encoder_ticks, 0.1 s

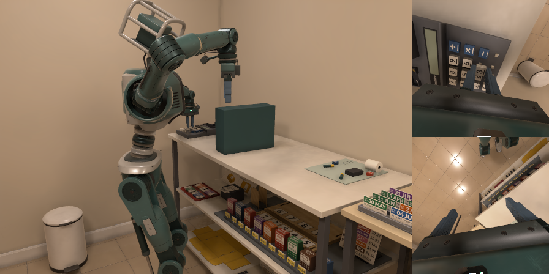R joints 148 55 -117 115 -53 97 -125, 343 -237 397, 0 0 -100, 0 100 0, 110. L joints 75 103 -112 51 117 -64 62, 128 780 72, 0 1 -100, -87 -50 0, 21. Torso joints 470. Base. Camera 296 -1483 562, -3 97 -24, 100 2 -2
3726,2670,721,3361,1449,3156,631,110,2898,3217,776,2632,3382,1317,2749,21,470,0,0,2048

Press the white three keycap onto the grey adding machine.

3726,2670,721,3361,1449,3156,631,110,2901,3210,763,2623,3397,1319,2744,12,470,0,0,2048
